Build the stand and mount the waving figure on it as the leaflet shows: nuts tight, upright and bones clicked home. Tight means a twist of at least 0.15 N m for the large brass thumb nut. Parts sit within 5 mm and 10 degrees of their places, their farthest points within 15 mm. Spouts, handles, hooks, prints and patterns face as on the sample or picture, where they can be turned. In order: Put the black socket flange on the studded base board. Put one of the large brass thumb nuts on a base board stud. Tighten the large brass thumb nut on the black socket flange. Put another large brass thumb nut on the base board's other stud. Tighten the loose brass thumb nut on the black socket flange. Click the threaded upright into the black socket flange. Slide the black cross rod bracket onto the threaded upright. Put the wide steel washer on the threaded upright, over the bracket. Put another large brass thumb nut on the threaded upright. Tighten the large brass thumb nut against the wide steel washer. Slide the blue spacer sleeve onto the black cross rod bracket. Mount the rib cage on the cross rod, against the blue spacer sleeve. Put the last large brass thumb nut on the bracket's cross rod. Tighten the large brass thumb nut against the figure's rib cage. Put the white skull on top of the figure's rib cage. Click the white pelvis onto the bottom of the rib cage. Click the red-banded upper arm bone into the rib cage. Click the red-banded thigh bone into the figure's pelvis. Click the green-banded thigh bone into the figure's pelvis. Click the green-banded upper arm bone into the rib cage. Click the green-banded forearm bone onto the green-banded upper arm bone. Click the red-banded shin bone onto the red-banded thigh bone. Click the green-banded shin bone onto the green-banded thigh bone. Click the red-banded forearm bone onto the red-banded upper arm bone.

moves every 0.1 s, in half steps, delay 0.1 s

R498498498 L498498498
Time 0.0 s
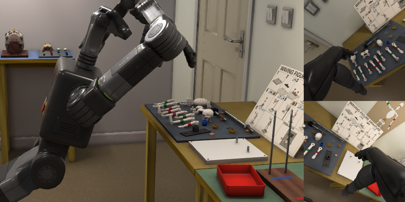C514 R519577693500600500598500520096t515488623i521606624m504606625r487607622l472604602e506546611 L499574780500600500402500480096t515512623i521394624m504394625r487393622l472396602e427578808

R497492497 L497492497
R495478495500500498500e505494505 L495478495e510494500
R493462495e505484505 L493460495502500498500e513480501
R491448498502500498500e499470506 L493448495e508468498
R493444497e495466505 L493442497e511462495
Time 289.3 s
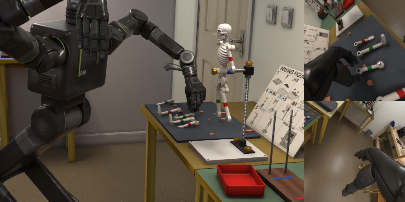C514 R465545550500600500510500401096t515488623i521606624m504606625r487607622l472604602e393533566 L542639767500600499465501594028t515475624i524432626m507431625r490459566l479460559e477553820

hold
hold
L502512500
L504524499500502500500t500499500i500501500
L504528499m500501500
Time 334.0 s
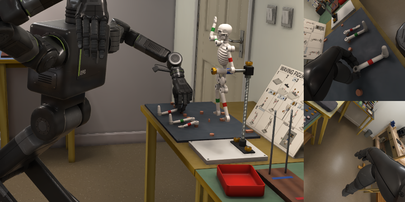C514 R465544550500600500510500401096t515488623i521606624m504606625r487607622l472604602e393533566 L529645786500600501463499593016t515469625i524438625m506438626r490460566l478461559e456564825

Lt501491497i500502499m500504498r500500499
Lt501484495i499504498m500507498r500500497l501500497
Lt501486496i499505498
Lr500500497
Li499506498m499508497r500500497l501499498
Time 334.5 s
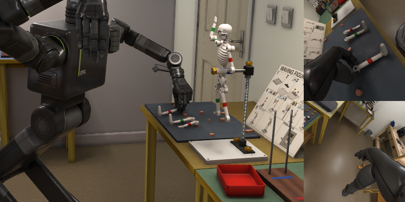C514 R465544550500600500510500401096t515488623i521606624m504606625r487607622l472604602e393533566 L529645786500600501462499593013t516466624i524438625m506438626r490460563l479461557e456564825

Ll501499498
Lt500487496r500500497l500500498
Ll500500498
L502496498t500486496r500499497l500500498
L502482498l500499498
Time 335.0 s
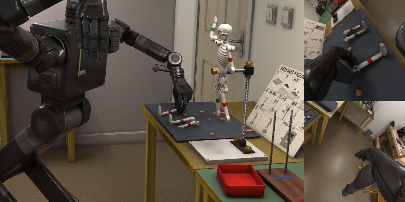C514 R465544550500600500510500401096t515488623i521606624m504606625r487607622l472604602e393533566 L529645786500600501462499593013t516466624i524438625m506439625r490460559l479460553e456564825

L503464495502500500500i499507498r500499498
L517456474507506494500t500485495r500499498l500499499
L531456446514512489500m500508496l500499499e522492499
L546456418519516486500r499499499e552498495
L553458406523516483500t501484495r499498499
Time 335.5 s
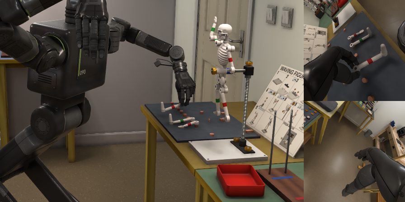C514 R465544550500600500510500401096t515488623i521606624m504606625r487607622l472604602e393533566 L535635777507599509469493595013t515466624i524439625m506439625r490458556l478459551e460562825

L555460394522518481500i498507498
L552464390520516481500i498508498m500509497
L542470384518516482500
L533476380518514482500
L524484376518514480500
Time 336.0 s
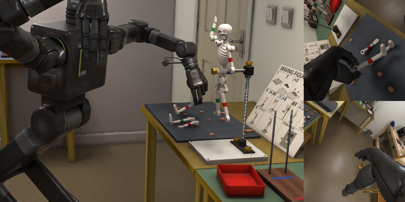C514 R465544550500600500510500401096t515488623i521606624m504606625r487607622l472604602e393533566 L547627752524594524480481596013t516466624i523439625m506439625r490457556l478458551e479563820

L516488376518512478500
L507490374516512478500e610510431
L499492373515512476500e609508417
L495492374515512474500e605512401
L488496378512512473500e595518391
